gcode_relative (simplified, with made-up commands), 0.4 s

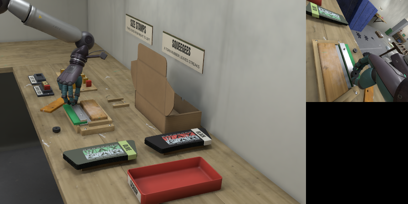R 584 37 66, 1 0 -100, -53 -85 0, 19, tips 14 28 125, 25 62 126, 6 62 125, -10 42 56, -22 41 51. Base. Camera 676 -1388 631, 14 92 -37, 99 -14 4

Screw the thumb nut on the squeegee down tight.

G91 G1 X-0.5 Y0.6 Z-0.1 A0.0 B0.3 C-1.5 S3.8
